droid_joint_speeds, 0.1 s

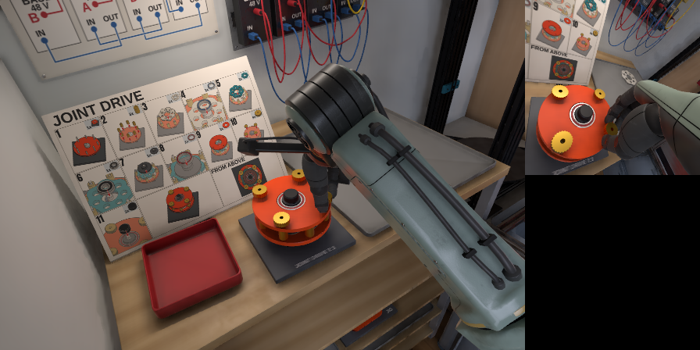R joints -14 -3 127 -31 -100 45, 495 10 115, 0 0 -100, 73 -69 0, 18, tips 19 38 148, 30 76 150, 7 75 150, -14 49 74. Torso joints 681. Base. Camera 155 265 504, 72 -31 -62, -48 -87 -11

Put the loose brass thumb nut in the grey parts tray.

[0.22, -0.12, 0.13, 0.44, 0.34, -0.73, 0.97, -0.003, 0.023, -0.009, -0.002, -0.009, -0.005, 0.000, 0.000, 0.000, 0.000, 0.005, -0.011, 0.000, 0.000, 0.000, 0.00]
